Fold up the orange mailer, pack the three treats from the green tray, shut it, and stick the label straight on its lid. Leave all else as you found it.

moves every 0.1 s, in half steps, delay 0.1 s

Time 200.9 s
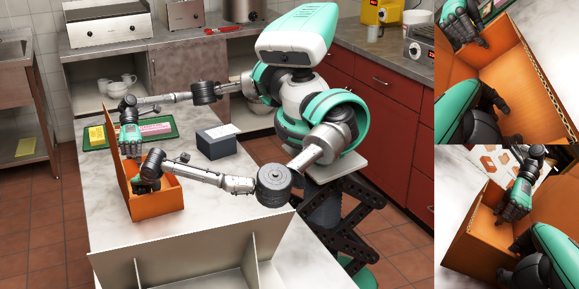C528 R422697595503595470519470406001t515536624i516558624m507545562r490542558l479541552e477672681 L439707551499600501549501413021t517480625i515430626m507457575r490460566l479461560e528670508

Rt500497500i500503500 Lt499502500
Rt500491500i499507501m500500502r500499502l501500502 Lt499501500
Rt500491500i499508501m500499508r500499504l500500502 Lt499500500
Ri499506501l501499505 Lt498499500
Ri500503501m500499512l500499503 Lt498498500
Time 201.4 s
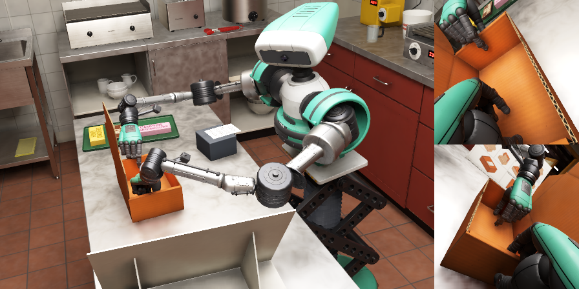C528 R422697595503595470519470406013t515527624i515566624m507545563r490541559l478541553e477671681 L439707551499600501549501413022t516481625i515430626m507457575r490460566l479461560e528670508

Ri500502501m499501510r500500502l500500503 Lt499496500
R499514498502500499500m499501510r500500502l500500502 Lt499494499
R499506498t500497500i500503500m499501509 L497498499t500493499
R500478496t500491500i500508500m500502509r500500502l500500502 L497468499t500493499
R500446496t500486500i500513500m500502506r500500502l500500501 L499432498
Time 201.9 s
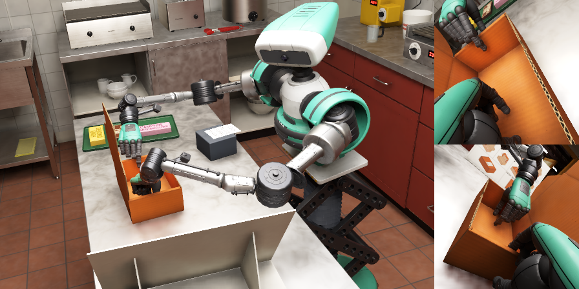C528 R422696595503595470519470406018t515524624i515571626m506543575r490541563l478540558e477671681 L439707551499600501549501413020t514478625i515430626m507457575r490460566l479461560e528670508

R501420497t500483500i500516500m500501500 L501414497t501500500
R504422505502504499500t500482500i500517500m500499495r500499502l501499501e492462501 L502412499
R508442523504516498500t500484500i500516500m500499494 L501414502
R511464539504530498500 L505422496500496500500t500504500i500497500e497460497
R514472546504536498500 L523442483503482501500t500509500i500492500
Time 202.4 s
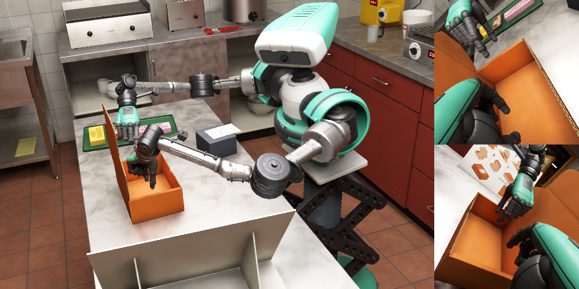C528 R423680596502596472514472405054t515500625i515594626m506544576r490540566l479539559e476664683 L439686550499600502549502413017t515476624i515430626m507457575r490460566l479461560e526662508

R518472547505538498500 L542460466503468503500t500514500i500486500
R519472544505538498500 L551472458503462503500t500517500i500483500
R519472544505536498500 L553470457503462503500t500518500i500482500
R517472545503536497500 L552472460503462503500t500516500i500485500
R516472546503538497500 L550472460503462501500
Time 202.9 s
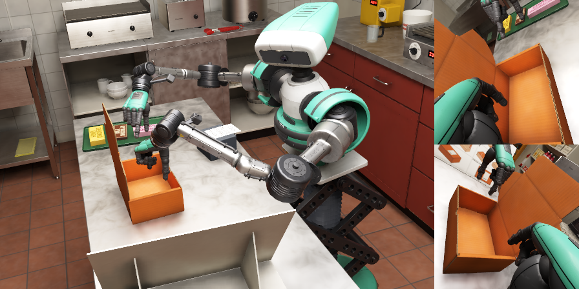C528 R427672609495597476481476405061t515495624i515599626m506544575r490540566l479539560e484660701 L449674543496600503570505429046t515495625i515411626m507457575r490460566l479461560e538659497

R516472546505538498500 L550470460503462501500
R516472546505536498500 L550470459503462503500e568482466
R516472546505536498500 L551472458503460503500
R516472546505538498500 L552472460503460501500
R516470546505538498500e530476528 L550470460501462502500
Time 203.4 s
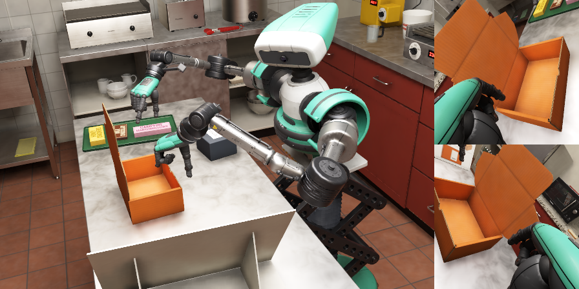C528 R430665621490598482449480416061t515495624i515599626m506544575r490540566l479539560e492656712 L462667532492600504590509458061t515505625i515402626m507457575r490460566l479461560e556656487

R514474542505534498500 L546474465503466501500
R509484525504520498500 L528482479503480501500
R503498507 L509496492
hold
hold
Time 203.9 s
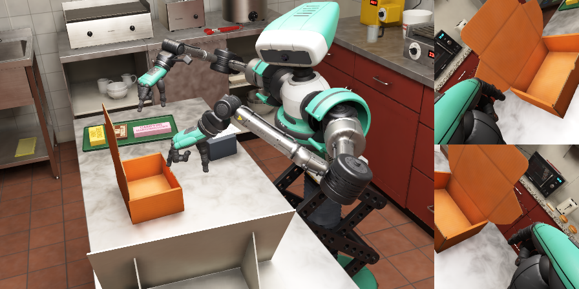C528 R434660629487598488431483430061t515495624i515599626m506544575r490540566l479539560e497652717 L471661525490599504597511480061t515505625i515402626m507457575r490460566l479461560e567653484

hold
hold
L503498501
R503498501 L505496502
hold
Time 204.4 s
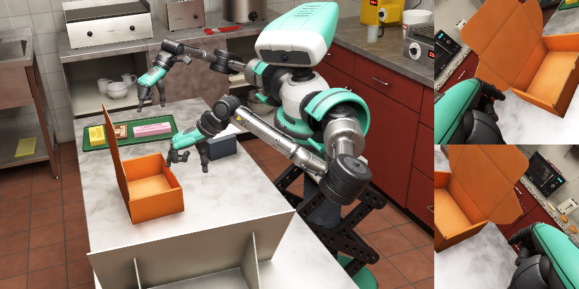C528 R433660629487599488431483430061t515495624i515599626m506544575r490540566l479539560e497652716 L471662525490599503597510480061t515505625i515402626m507457575r490460566l479461560e567653484

hold
hold
hold
Rt500498500i501502499m500500509r500500503l500500501
Rt500496500i503504499m499511532r499501523l501497511
Rt500494499i505506499m498541547r497523549l499507536
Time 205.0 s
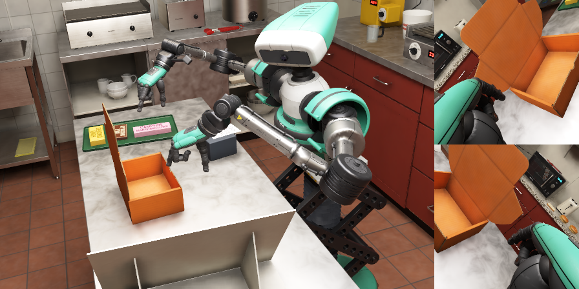C528 R433660629488599488431483430062t515494624i516599625m506543580r490540568l479539560e497652717 L472661525490599503597510480061t515505625i515402626m507457575r490460566l479461560e568653484

Rt500495499i505505499m498554539r496550552l495538547
R502500499m499546518r498564531l491565530
Ri501501500m500527503r500546507l493554509
Rm500513500r501520499l499528495
Rr500507498l500510495 L502498499
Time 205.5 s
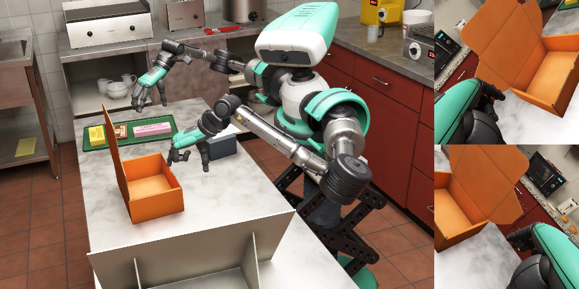C528 R434660629488599488431483430096t515488623i521604625m504602625r487602622l471597606e497652717 L472661525490599503597510480061t515505625i515402626m507457575r490460566l479461560e568653484

Rl501505497
Rl499506497
Rr500501500
hold
hold
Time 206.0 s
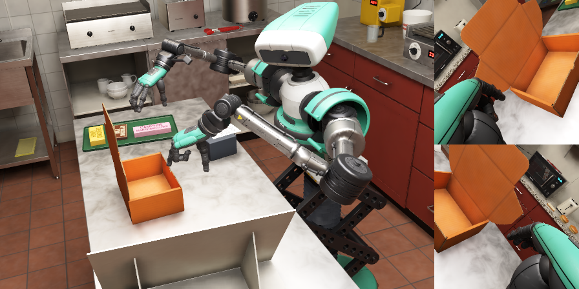C528 R434660629488599488431483430096t515488623i521606624m504606626r487607621l472604602e497652717 L472661525490599503597510480061t515505625i515402626m507457575r490460566l479461560e568653484

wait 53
Lt500501500i501499500m499500504r500500501
Lt500503500i503496500m499497520r500502511l501502505
Lt500505499i505494499m498476542r498488541l501500525
Lt500506499i505494499m498445545r497461554l497477546
Lm499447529r496435542l492442539
Lm500464508r499451518l492440518
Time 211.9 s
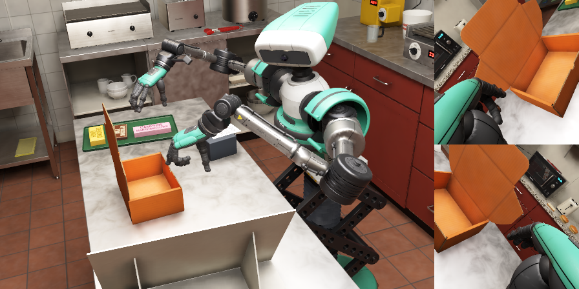C528 R434660629488599488431483430096t515488623i521606624m504606626r487607622l472604602e497652717 L472661525490599503597510480079t515510624i520397625m504435617r489451606l480461586e568653484

Lm500482500r501474501l496457497
Lr501487497l500484495
Lr500491498
Ll500497498
B500498501
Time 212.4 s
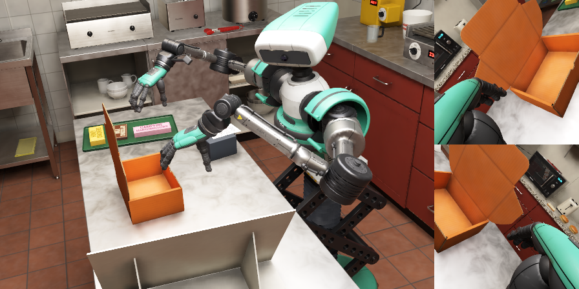C528 R434660629488599488431483430096t515488623i521606624m504606626r487607622l472604602e497652717 L472661525490599503597510480096t515512623i521396625m504394626r488395622l472398603e568653484

B500488506
B499474514
R498502510499500498500 Ll500501501 B499462522
Ll500500501 B499457525
B499458523
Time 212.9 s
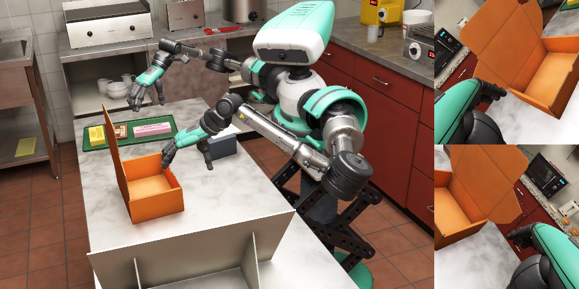C528 R431660632488599488434483427096t515488623i521606624m504606626r487607622l472604602e491652722 L473661529490599504598511484096t515512623i521396625m504394626r487393622l472395602e570653493

B499466519
B500480512
hold
R504496489
hold
